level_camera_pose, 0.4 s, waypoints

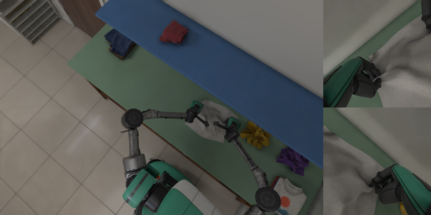R 422 1205 222, 0 100 1, 56 -1 83, 0, tips 14 54 117, 28 52 124, 4 63 124, -13 58 122, -28 60 109. L 230 1205 314, 1 100 1, -57 1 -82, 0, tips 18 -49 118, 23 -60 125, 4 -65 123, -12 -63 121, -28 -87 110. Base. Camera 1219, 0 96 27, 100 0 0
R606801305500600501556499583000t500500500i500500500m500500500r500500500l500500500 L558801329501600501443501418000t500500500i500500500m500500500r500500500l500500500 B500500500

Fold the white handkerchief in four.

R606802305500600500556500583000t505521487i491482491m501491497r500497500l500498500 L557802328500600500443500418000t502478488i497522491m500504499r500502500
